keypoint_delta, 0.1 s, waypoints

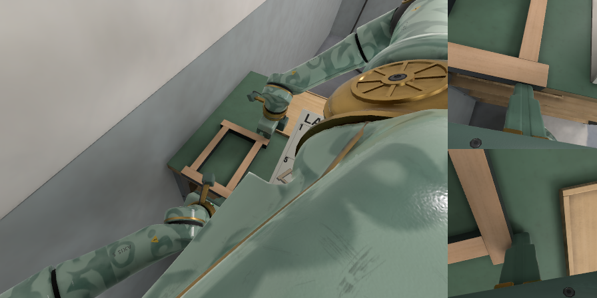R 148 587 467, 2 100 4, 53 -4 85, 0. L -6 586 237, 33 77 55, 86 0 -52, 0. Base. Head -52 54. Camera 604, 0 81 58, 100 0 0

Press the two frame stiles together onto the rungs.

R495501493493498493492500494 L506502508505496502506496503 B500500500 E503499
